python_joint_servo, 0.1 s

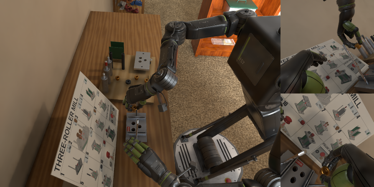R joints 83 3 -89 75 44 -91 74, 570 23 143, -2 -20 -98, 100 -10 0, 15, tips 15 33 123, 24 63 125, 6 62 124, -10 43 56, -22 42 51. L joints 27 39 -26 72 138 -46 -89, 581 207 107, 44 -67 -60, -42 43 -80, 96, tips 15 12 123, 21 -106 124, 4 -106 125, -13 -107 122, -28 -104 102. Torso joints 447. Base. Camera 668 555 839, -14 -65 -74, -99 16 5
right.servo_j([1.447, 0.054, -1.550, 1.312, 0.771, -1.583, 1.290])
right.gripper.move(0.015)
right.move_thumb(0.015, 0.033, 0.123)
right.move_index(0.024, 0.063, 0.125)
right.move_middle(0.006, 0.062, 0.124)
right.move_ring(-0.010, 0.043, 0.056)
right.move_little(-0.022, 0.042, 0.051)
left.servo_j([0.474, 0.687, -0.451, 1.261, 2.416, -0.799, -1.562])
left.gripper.move(0.096)
left.move_thumb(0.015, 0.012, 0.123)
left.move_index(0.021, -0.106, 0.124)
left.move_middle(0.004, -0.106, 0.125)
left.move_ring(-0.013, -0.107, 0.122)
left.move_little(-0.028, -0.104, 0.102)
torso.move(0.447)
base.move(0.000, 0.000, 0.000)

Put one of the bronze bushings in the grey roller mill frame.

right.servo_j([1.381, 0.043, -1.606, 1.274, 0.722, -1.512, 1.328])
right.gripper.move(0.000)
right.move_thumb(0.018, 0.056, 0.114)
right.move_index(0.021, 0.048, 0.120)
right.move_middle(0.006, 0.052, 0.120)
right.move_ring(-0.010, 0.042, 0.056)
right.move_little(-0.021, 0.041, 0.051)
left.servo_j([0.473, 0.686, -0.450, 1.258, 2.416, -0.801, -1.565])
torso.move(0.448)
